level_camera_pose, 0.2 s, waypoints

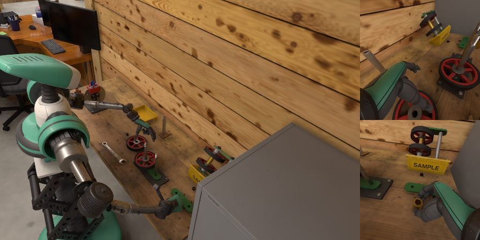R 32 1174 806, -26 86 43, 87 1 50, 19, tips 15 29 124, 24 64 125, 6 62 125, -9 40 59, -21 39 54. L -142 1134 1229, 3 87 -50, -100 0 -6, 96, tips 15 12 123, 23 -105 124, 6 -106 125, -10 -40 66, -21 -39 60. Base. Camera 1218, 5 62 79, 100 -7 0
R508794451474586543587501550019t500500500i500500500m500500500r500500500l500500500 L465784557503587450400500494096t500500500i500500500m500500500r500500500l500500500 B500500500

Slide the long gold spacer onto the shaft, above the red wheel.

R508794451474586543587501550005t502516496i498490497m500493497r500501498l500501499 L458786568514587452404500472096i500500501l501500499
